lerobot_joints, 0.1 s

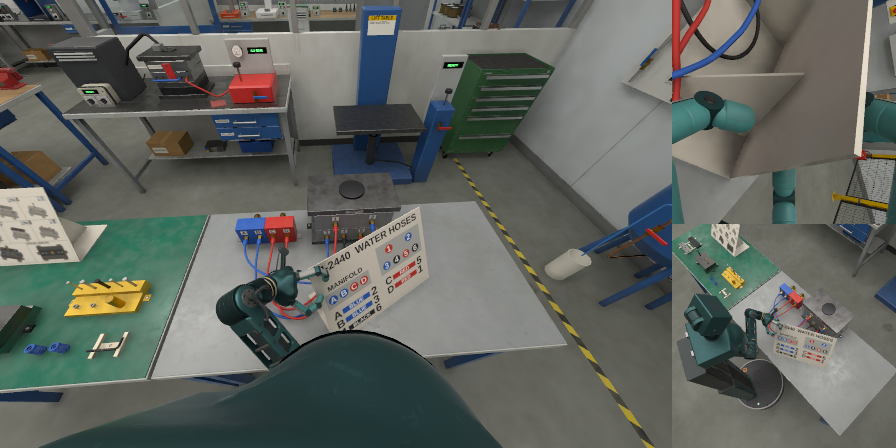R joints -61 3 126 -48 -107 137, 353 110 200, 42 -77 -48, -61 -63 48, 47, tips 0 -31 137, 28 16 137, -27 16 136. Torso joints 761. Base. Camera 104 17 800, 61 14 -78, 22 -98 0
{"j1.pos": -61.2, "j2.pos": 3.1, "j3.pos": 126.3, "j4.pos": -48.0, "j5.pos": -107.0, "j6.pos": 137.1, "grip.pos": 32, "thumb_x.pos": 0.0, "thumb_y.pos": -31.5, "thumb_z.pos": 136.6, "index_x.pos": 27.5, "index_y.pos": 15.9, "index_z.pos": 136.7, "middle_x.pos": -27.5, "middle_y.pos": 15.9, "middle_z.pos": 136.4, "t1.pos": 760.8, "forward.pos": 0.0, "left.pos": 0.0, "turn_left.pos": 0.0}

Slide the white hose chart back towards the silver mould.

{"j1.pos": -61.2, "j2.pos": 3.0, "j3.pos": 126.7, "j4.pos": -48.1, "j5.pos": -107.2, "j6.pos": 136.9, "grip.pos": 32, "thumb_x.pos": 0.0, "thumb_y.pos": -31.4, "thumb_z.pos": 136.6, "index_x.pos": 27.5, "index_y.pos": 16.2, "index_z.pos": 136.6, "middle_x.pos": -27.4, "middle_y.pos": 16.2, "middle_z.pos": 136.3, "t1.pos": 760.9, "forward.pos": 0.1, "left.pos": 0.0, "turn_left.pos": 0.0}
